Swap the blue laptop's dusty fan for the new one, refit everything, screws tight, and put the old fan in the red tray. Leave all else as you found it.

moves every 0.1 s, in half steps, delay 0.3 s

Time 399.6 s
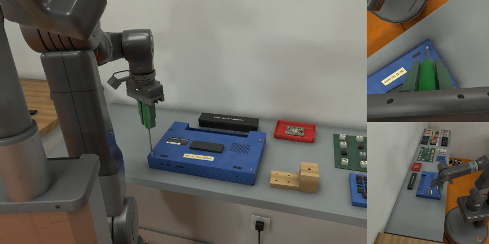C528 R469620468500600500431500573024e452525384

R498504500
R498502501
hold
hold
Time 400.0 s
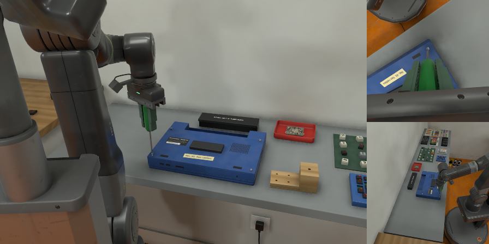C528 R469621467499600500431500573024e452525384

R500500500502546500500
R500500500502594500500
R500500500500608500500
R498500500500608500500
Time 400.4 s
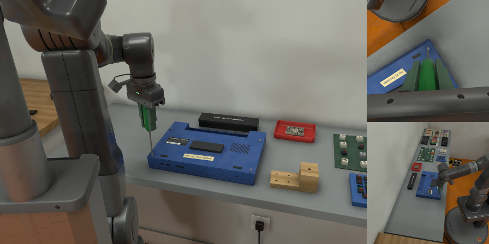C528 R469621467500600499431500573024e452525384

R498500500500610500500
R498500500500610500500
R500500500500610502500
R500500500500610502500
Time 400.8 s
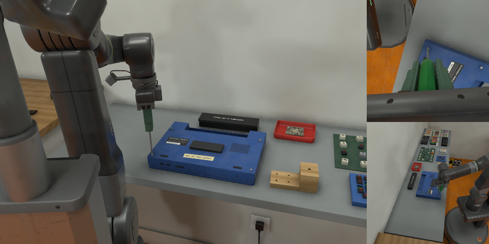C528 R469621467500600500501500600024e452525384

R498500500500610502500
R498500500500610500500
R498500500500610500500
R500500500500610502500
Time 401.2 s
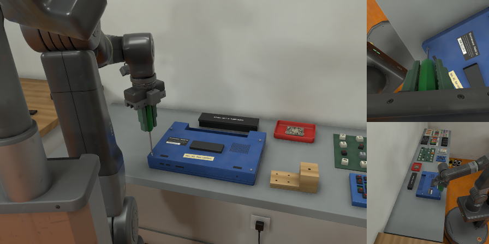C528 R469621467500600500575500566024e452525384

R500498500500610502500
R500498500500610502500
R498498500500608502500
R498498500500596500500
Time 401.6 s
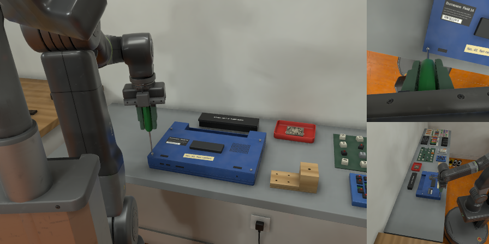C528 R469621467501600500599499487024e452525384

R498496500500538500500
R500492500501468502500
R500492500501420502500
R500496500500396500500
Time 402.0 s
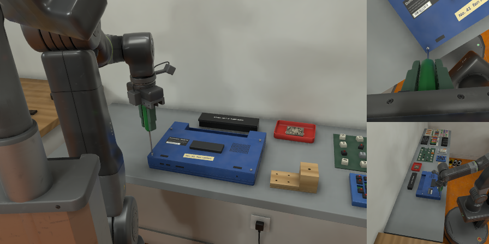C528 R469621467500600500560499420024e452525384

R498498500500386498500
R498500500500384500500
R500500498500384500500
R500498500500384500500
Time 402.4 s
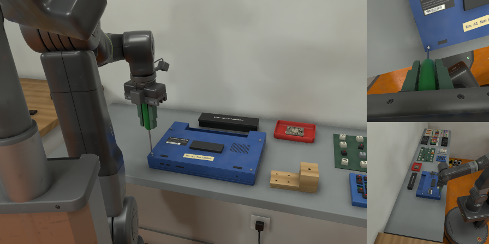C528 R469620467500600500591500458024e452525384

R500498500500384500500
R500500498500382500500
R500500498500382500500
R500500500500384500500
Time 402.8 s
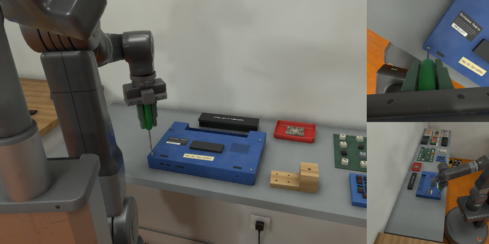C528 R469620467500600500590500544024e452525384

R500500500500384500500
R500502502500384500500
R498504501502384500500
R498504500502392500500
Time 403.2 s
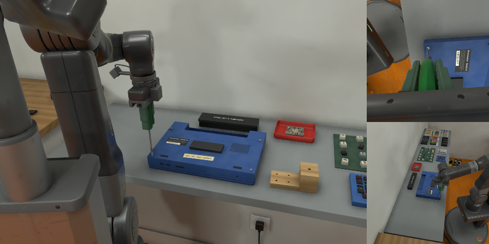C528 R469620467500600500521500598024e452525384

R503504497500432500500
R505504495
R503504495
hold
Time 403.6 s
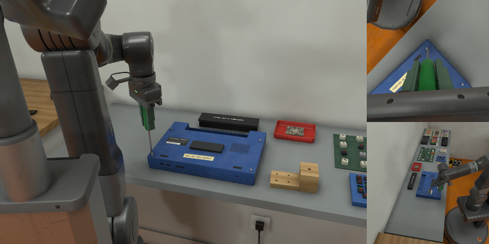C528 R469621467500600500439500579024e452525384

hold
R502500499
R502500499499508498500
R500500500499546498500
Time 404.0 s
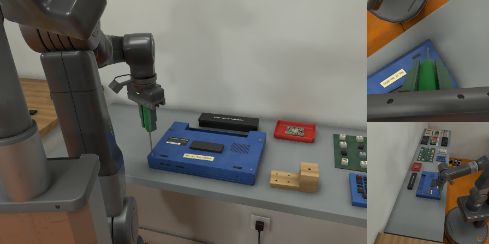C528 R469621467499600501432499573024e452525384

R498500501499588498500
R498500501498606500500
R500500500500610500500
R500500500500610500500
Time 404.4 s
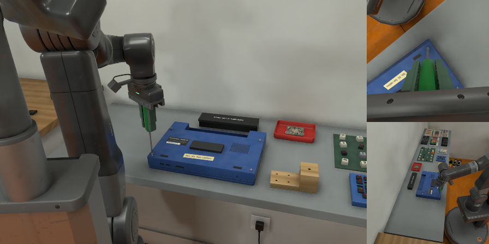C528 R469621467500600500443499582024e452525384

R500500500500610500500
R500500500500610500500
R500500500500610500500
R498500500500610500500
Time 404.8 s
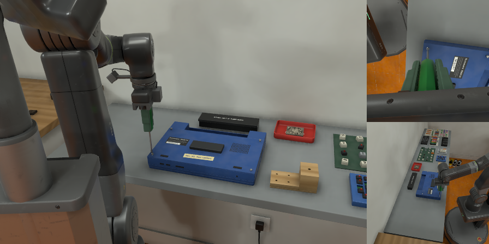C528 R469621467500600500523500597024e452525384

R498500500500610500500
R500500500500608502500
R500500500500608502500
R498498500500610502500
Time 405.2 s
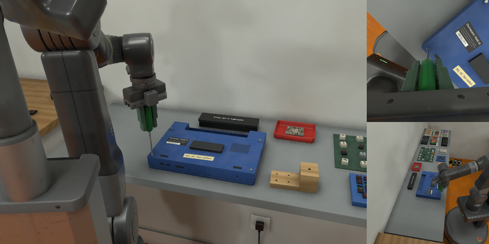C528 R469621467500600500588499548024e452525384

R498498500500610500500
R498498500500610502500
R500498500501598502500
R500496500501538502500
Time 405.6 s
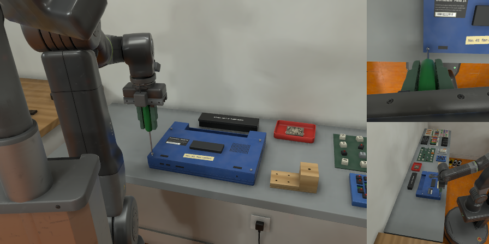C528 R469621467501600500594499467024e452525384

R498492500502468500500
R498492501500420500500
R500496500500394500500
R500498500500386500500
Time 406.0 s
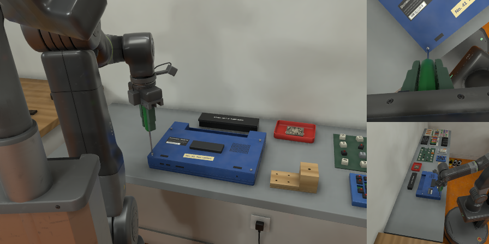C528 R469621467500600500557500418024e452525384

R500498498500384500500
R500500498500382500500
R499500498500384500500
R498500500500384500500
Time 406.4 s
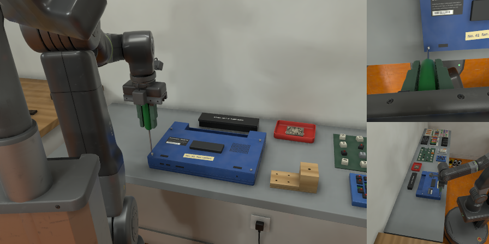C528 R469620467500600500598500479024e452525384

R500498500500384500500
R500498500500384500500
R500500498500382498500
R500502500500382498500
